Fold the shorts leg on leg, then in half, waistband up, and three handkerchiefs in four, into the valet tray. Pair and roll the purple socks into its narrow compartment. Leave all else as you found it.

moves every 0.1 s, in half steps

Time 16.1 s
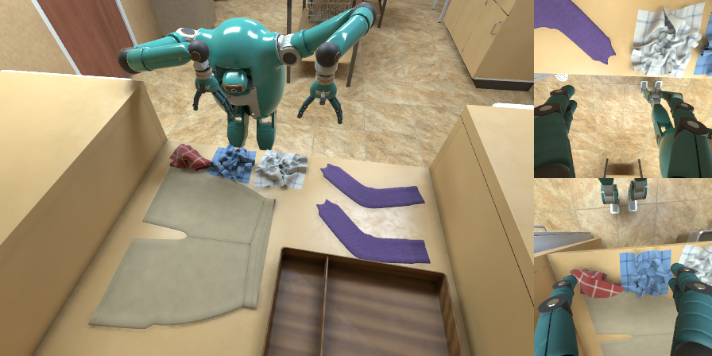C550 R440669482500600499598500478126t500425646i512574647m488574647e369625502 L545665460499600500402499520126t500575645i512426647m488426647e585604523

hold
B503502501
B509507505
B519513510
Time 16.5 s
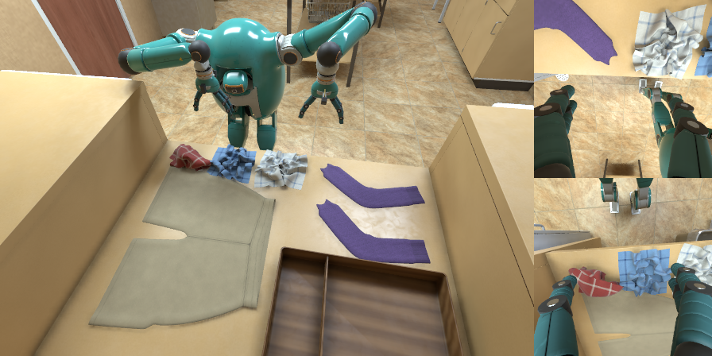C550 R442669480500600499598499479126t500425646i512574647m488574647e370625500 L547665459500600500402500519126t500575645i512426647m488426647e586604522

B529520514
B537526518
B542530521
B546533524
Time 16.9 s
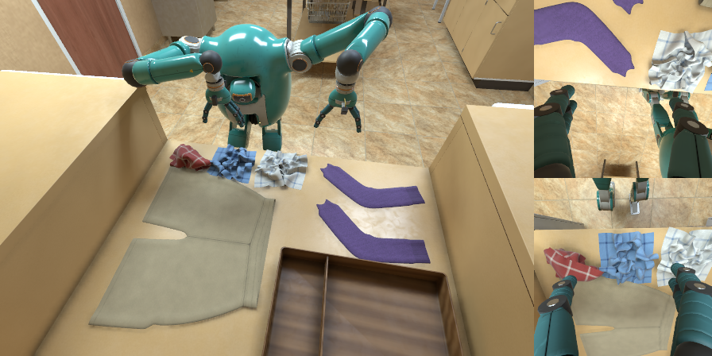C550 R455669460500600499599500485126t500425646i512574647m488574647e381625479 L561665445499600500401499514126t500575645i512426647m488426647e596605512

B549536525
B551537526
B550536525
B546533523
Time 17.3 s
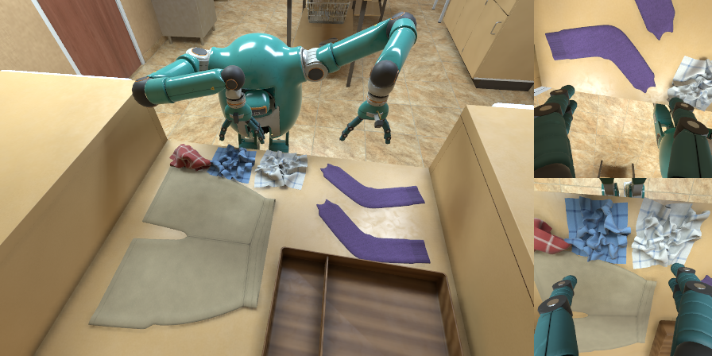C550 R475669435500600500600500492126t500425646i512574647m488574647e400625448 L582666428499600500400499506126t500575645i512426647m488426647e611605498

B541529521
B535525518
B527519514
B518513509
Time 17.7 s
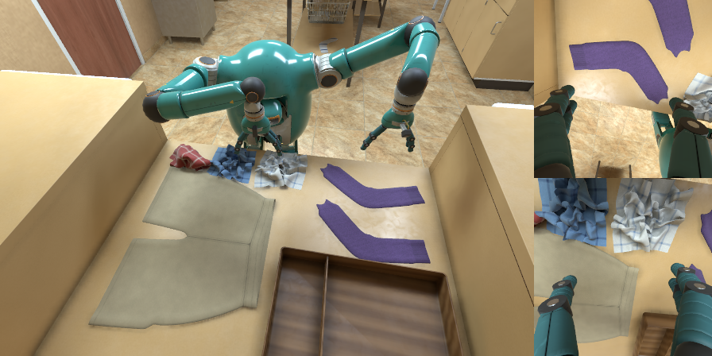C550 R489669420500600500600500497126t500425646i512574647m488574647e415625428 L596666418499600501400499501126t500575645i512426647m488426647e623605489

B509506505
hold
hold
hold
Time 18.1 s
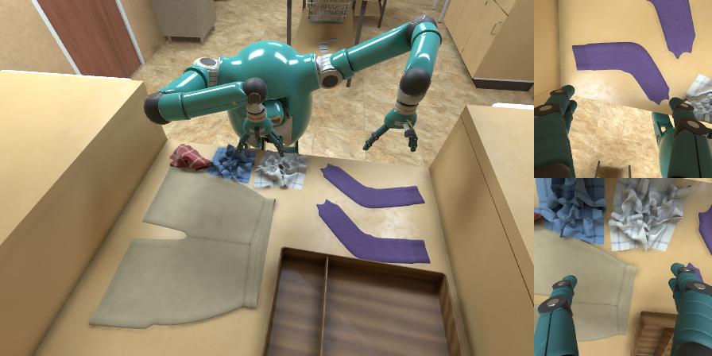C550 R490669420500600499600500498126t500425646i512574647m488574647e417625425 L597665418499600500400499501126t500575645i512426647m488426647e624604487

hold
hold
hold
hold
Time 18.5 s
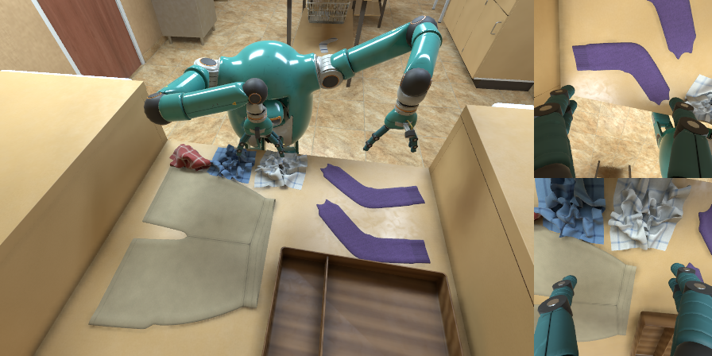C550 R490669419500600500600500498126t500425646i512574647m488574647e417625425 L597665418499600500400499501126t500575645i512426647m488426647e624604487

R476504503500488500500t500502500
R453508505502476501500t500506502i500496501m500496501
R438510507502472501500t500503500i500497500m500497500
R435510509501470503500t500508500i500492500m500492500
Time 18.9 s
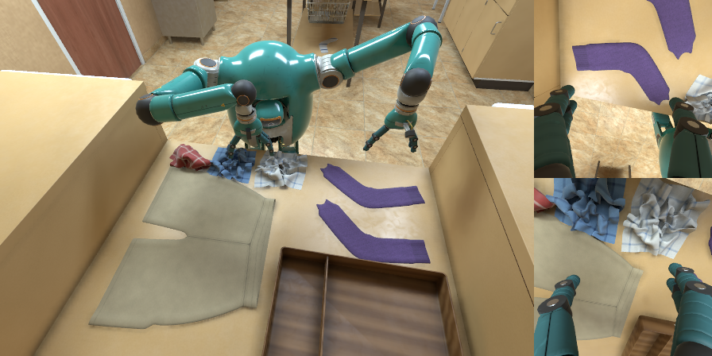C550 R482670420500600500599500511124t500429647i512571647m488571647e409627427 L597665418499600500400499501126t500575645i512426647m488426647e624605487

R432510510503466504500t500504500i500499500m500499500e438492529
R430510509503464504500t500509502i500493502m500493502e434484536
R428510509504464502500t500503499i500495499m500495499e435496539
R426514509504464502500t500507499i500491499m500491499
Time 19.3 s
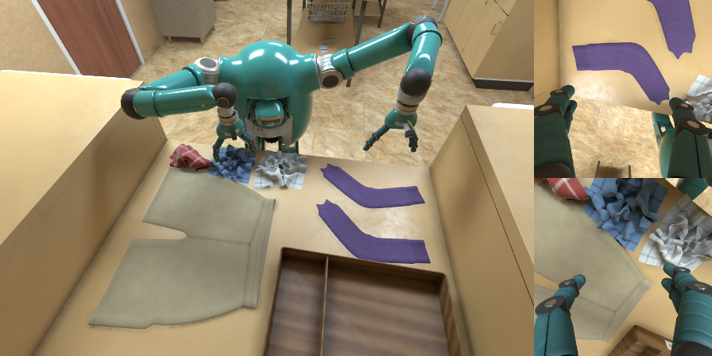C550 R465673423498600502592501540107t500438647i512562648m488562648e395626434 L597665418499600500400499501126t500575645i512426647m488426647e624604487

R425512511503464504500t500506498i500492498m500492498
R425512511503464504500t500507499i500490499m500490499
R426512509503464504500t500506500i500496500m500496500
R426512509501462503500t500506500i500495500m500495500
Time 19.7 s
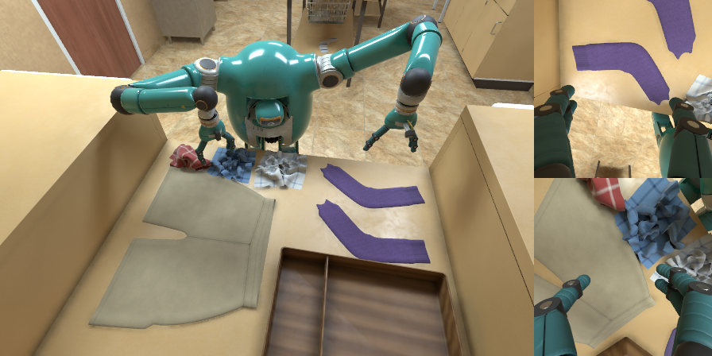C550 R448676425495600502578503563091t500446646i512554646m488554646e382629444 L597665418499600500400499501126t500575645i512426647m488426647e624604487

R427512510502464501500t500506500i500494500m500494500
R428510509504466502500t500507500i500491500m500491500
R431510508503466504500t500507500i500495500m500495500
R435510509501466503500t500507500i500495500m500495500
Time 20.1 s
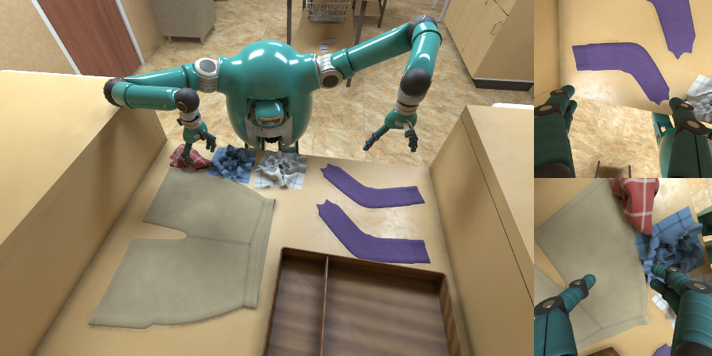C550 R433678427493600502559502581075t500454646i512546646m488546646e371629456 L597665418499600500400499501126t500575645i512426647m488426647e624604488

R439510509501470503500t500506500i500495500m500495500e467484560
R446508509501474503500t500506500i500495500m500495500e476486551
R469504504502484501500t500500499i500495500m500495500e484494532
Rt500501500i500498500m500498500
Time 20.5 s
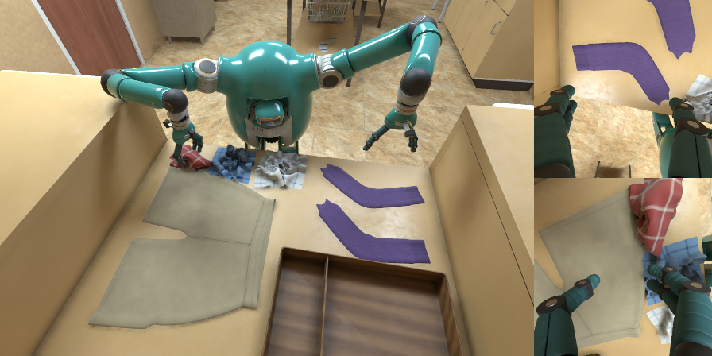C550 R424679428492600502545502589065t500458645i512541646m488541646e366627467 L597665418499600500400499501126t500575645i512426647m488426647e624604487

Rt500507499i500494500m500494500
Rt500503500i500498500m500498500
R500500500t500506500i500494500m500494500
Rt500498500i500500501m500500501 B501505499
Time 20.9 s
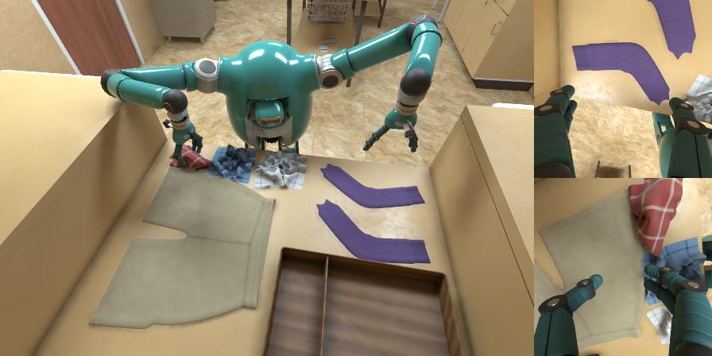C550 R424679428492600502546502589056t500463645i512536647m488536647e366627467 L597665418499600500400499501126t500575645i512426647m488426647e624604487

Ri500501500m500501500 B504513499
Ri500502500m500502500 B507521498
B510526498
B510528498
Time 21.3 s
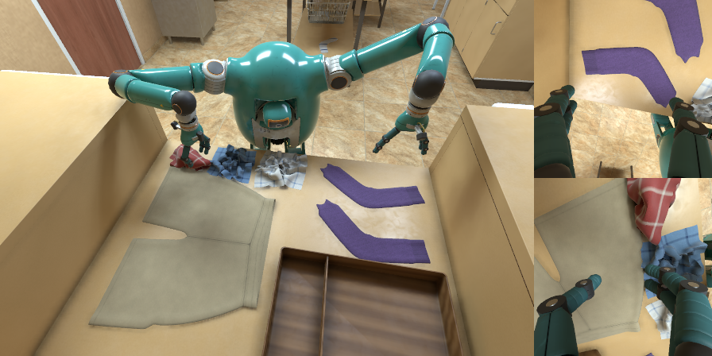C550 R433679425492600502546502589060t500461645i512538647m488538647e373627465 L606665414499600500400499501126t500575645i512426647m488426647e632604484

B509525498
B506519498
B503510499
hold
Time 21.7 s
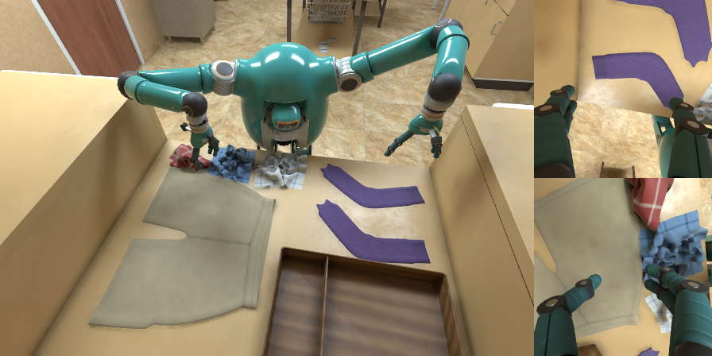C550 R440679423491600502546502589060t500461645i512538647m488538647e382627462 L613665411499600500400499502126t500575645i512426647m488426647e640604480

hold
hold
hold
hold
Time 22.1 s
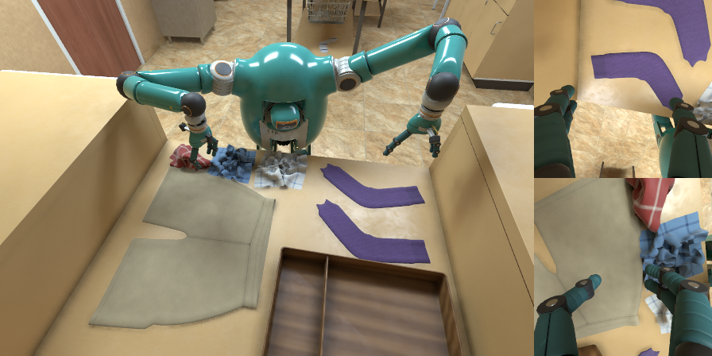C550 R439679423492600502546502589060t500461645i512538647m488538647e381627462 L612665411499600500400499502126t500575645i512426647m488426647e640604481

hold
hold
R494500504t500501501i500499500m500499500
R466502514500492500500t500503500i500498500m500498500
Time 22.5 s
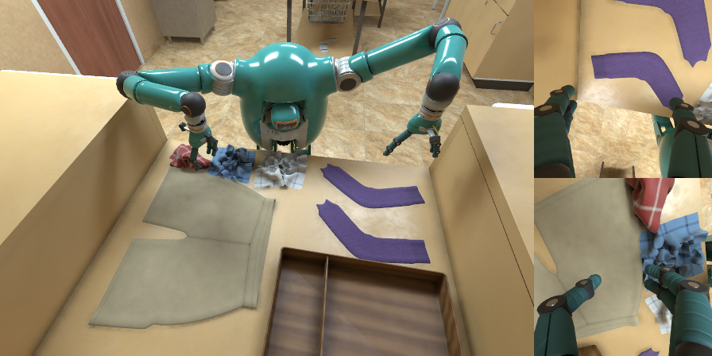C550 R438679423492600502546502589060t500461645i512538647m488538647e381627463 L612665411499600500400499502126t500575645i512426647m488426647e640604480

R435506526502486501500t500507499i500495499m500495499
R418512534502482501500t500503500i500498500m500498500
R411518538502480501500t500508499i500493499m500493499
R409524537502478501500t500501500i500499500m500499500
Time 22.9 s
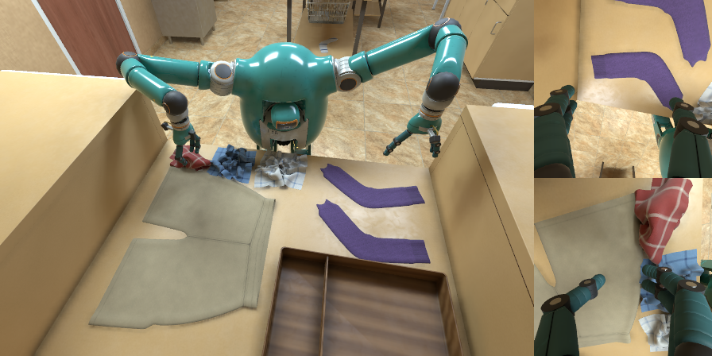C550 R420682431491600502533501594048t500468645i512533646m488533646e376621483 L612665411499600500400499502126t500575645i512426647m488426647e640604481

R410530535502478501500t500507499i500494499m500494499
R416538533501484503500t500501500i500499500m500499500
R422544530501490503500t500506500i500495500m500495500
R431552526501494503500t500500501i500500501m500500501
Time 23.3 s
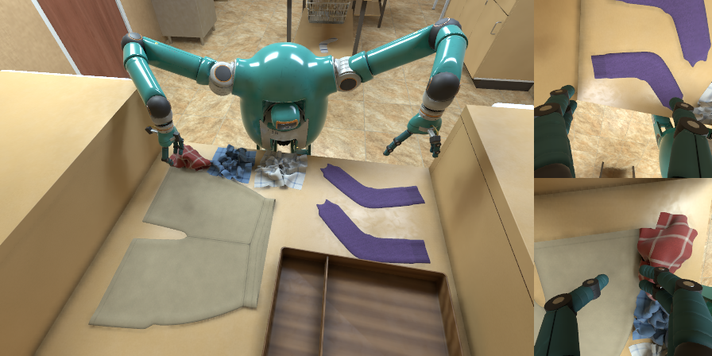C550 R402691438489599502523500597040t500472645i512529646m488529646e379612501 L612665411499600500400499502126t500575645i512426647m488426647e640604481

R442552522501496503500t500506499i500495499m500495499
R466534514t500497501i500500501m500500501
R488510505
Rt500496501i500501501m500501501
